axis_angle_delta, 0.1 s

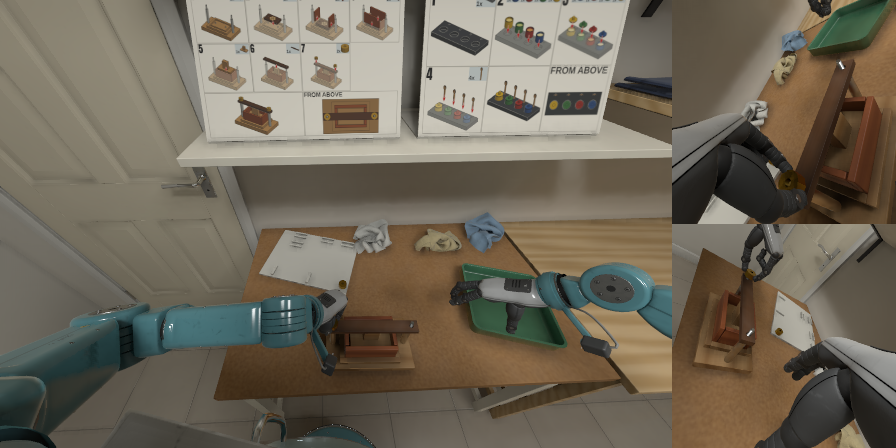R 413 -266 192, 0 0 -100, 42 91 0, 96, tips 15 -12 123, 21 106 124, 4 106 125. L 349 64 150, 0 0 -100, -92 40 0, 11, tips 16 -29 124, 16 -64 125, 6 -45 62. Base. Head 11 43. Camera 125 15 686, 72 13 -68, 18 -98 0

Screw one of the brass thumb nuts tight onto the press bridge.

left position: 0.0 0.0 -0.1; gripper: 0.0; thumb: 0.1 -1.7 -0.5; index: 0.2 1.7 -0.6; middle: 0.0 0.0 0.1
base: 0.0 0.0 0.0
